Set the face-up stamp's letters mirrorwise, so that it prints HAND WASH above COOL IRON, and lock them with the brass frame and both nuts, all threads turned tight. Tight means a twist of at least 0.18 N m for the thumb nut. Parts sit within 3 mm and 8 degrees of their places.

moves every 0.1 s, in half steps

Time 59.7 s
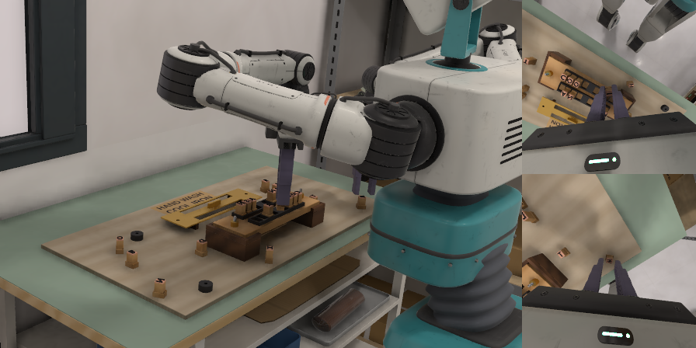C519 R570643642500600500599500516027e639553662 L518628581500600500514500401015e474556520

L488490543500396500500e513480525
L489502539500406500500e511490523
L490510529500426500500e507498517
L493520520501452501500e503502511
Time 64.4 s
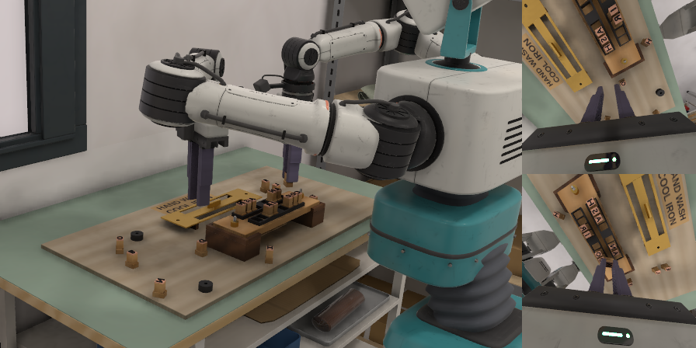C519 R520627606501600500460501592015e582549647 L473630574501600500550500414027e470560499

R418510442500414503500e425526443 L374502451499536501500
R441520461500436503500e447526457 L380510454500534503500
R465530479500462503500e469522475 L392526459500532503500
R485530492500484503500 L418542469500526503500
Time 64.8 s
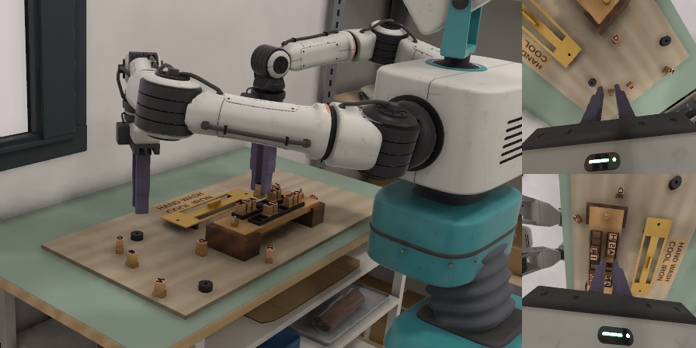C519 R507631596501600500421501562015e569554637 L447633563501600500527500404027e470563492

R496520499 L449554481500516503500
R500510503 L477550493
R501504501500500500500 L493532499500502500500
L499516501
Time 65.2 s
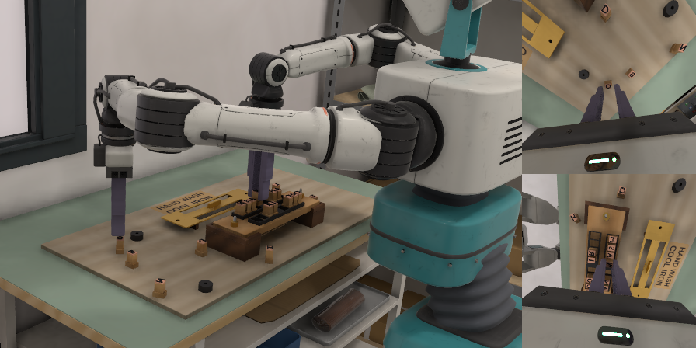C519 R506634596500600500420500560015e569556637 L440643561501600500520500402027e469567492

R500500500
hold
hold
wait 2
R501502501 L500504500500502500500
